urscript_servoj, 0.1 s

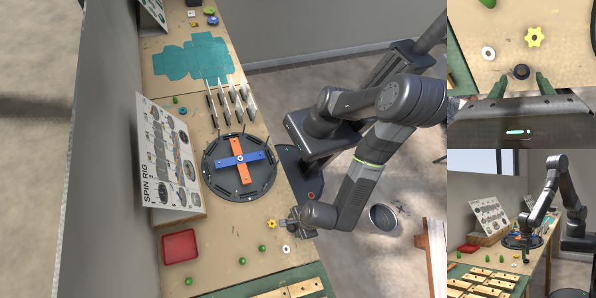R joints -58 48 92 0 40 63, 370 375 47, 0 0 -100, -8 -100 0, 62. Torso joints 522. Base. Camera 692 405 917, -17 -45 -88, -95 31 2
servoj([-1.0151, 0.8348, 1.6019, -0.0030, 0.7044, 1.0951])
rq_move(111)
set_torso([0.522])
set_base([0.000, 0.000, 0.0000])

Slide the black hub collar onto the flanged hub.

servoj([-1.0170, 0.8618, 1.6058, -0.0032, 0.6734, 1.0973])
